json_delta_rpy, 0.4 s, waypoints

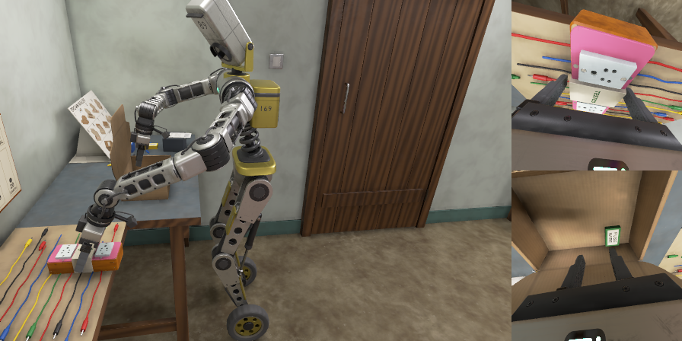R 432 43 122, 24 4 -97, -15 99 0, 45. L 514 507 35, 41 0 -91, 1 100 0, 102. Base. Camera 193 1317 657, -17 -89 -41, -99 16 5

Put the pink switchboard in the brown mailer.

{"right": {"position": {"x": -1.2, "y": -163.3, "z": 0.6}, "rotation": {"roll": -0.4, "pitch": 0.3, "yaw": 27.6}, "grip": 0.72}, "left": {"position": {"x": 0.0, "y": -0.2, "z": 0.4}, "rotation": {"roll": 0.1, "pitch": 0.0, "yaw": 0.0}}, "base": {"forward": 0.2, "left": 0.1, "turn_left": 0.0}}
